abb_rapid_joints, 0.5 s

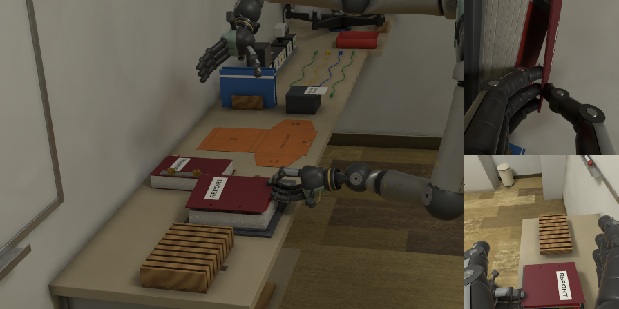R joints 86 16 -68 55 -63 32 137, 689 78 410, 1 88 -48, 100 -1 -1, 126, tips 0 -75 145, 23 74 147, 0 74 147, -23 74 147. L joints 10 17 -64 90 56 -18 -149, 593 56 89, 98 -4 -17, 17 23 96, 0, tips 0 8 144, 23 -6 146, 0 -6 146, -23 -7 146. Torso joints 796. Base. Camera 157 1902 956, 26 -89 -38, -96 -26 -6
T_ROB_R: MoveAbsJ [85.8,16.4,-67.9,54.6,-63.4,31.6,136.9], vmax, fine, tool0;
T_ROB_R: g_MoveTo 126.1;
T_ROB_R: Set_thumb [0.0,-75.3,145.1];
T_ROB_R: Set_index [23.0,73.7,146.7];
T_ROB_R: Set_middle [0.0,73.7,146.7];
T_ROB_R: Set_ring [-23.0,73.7,146.7];
T_ROB_L: MoveAbsJ [10.0,16.6,-63.7,90.0,55.7,-18.0,-148.5], vmax, fine, tool0;
T_ROB_L: g_MoveTo 0.0;
T_ROB_L: Set_thumb [0.0,8.1,144.3];
T_ROB_L: Set_index [23.0,-5.5,146.4];
T_ROB_L: Set_middle [0.0,-6.1,146.4];
T_ROB_L: Set_ring [-23.0,-6.7,146.1];
Set_torso [796.0];
Set_base [0.0,0.0,0.0];

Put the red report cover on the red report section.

T_ROB_R: MoveAbsJ [85.8,16.3,-67.9,54.5,-63.4,31.6,136.9], vmax, fine, tool0;
T_ROB_R: Set_index [23.0,73.6,146.8];
T_ROB_R: Set_middle [0.0,73.6,146.8];
T_ROB_R: Set_ring [-23.0,73.6,146.8];
T_ROB_L: MoveAbsJ [9.9,16.3,-63.8,88.5,55.4,-17.0,-147.6], vmax, fine, tool0;
T_ROB_L: Set_thumb [0.0,-20.0,126.2];
T_ROB_L: Set_index [23.0,10.6,137.1];
T_ROB_L: Set_middle [0.0,11.7,137.6];
T_ROB_L: Set_ring [-23.0,11.2,136.6];
Set_base [0.0,0.2,0.0];
